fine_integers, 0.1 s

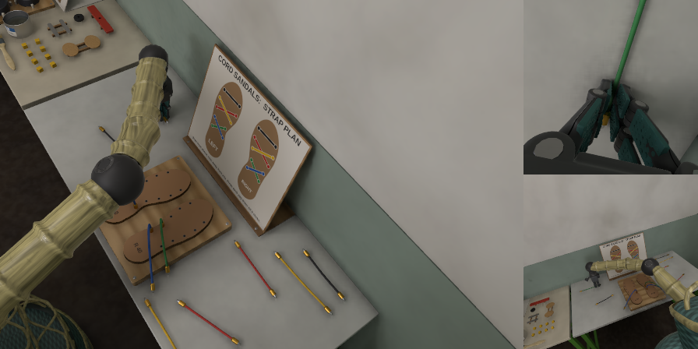R 836 297 19, 0 1 -100, 100 3 0, 10. Base. Camera 456 -715 1206, 37 43 -82, 83 -55 8
83573,29703,1859,-21805,-22549,-110,1042,0,0,0

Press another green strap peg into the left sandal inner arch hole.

83495,29706,1931,-21806,-22547,-114,0,-2,2,0
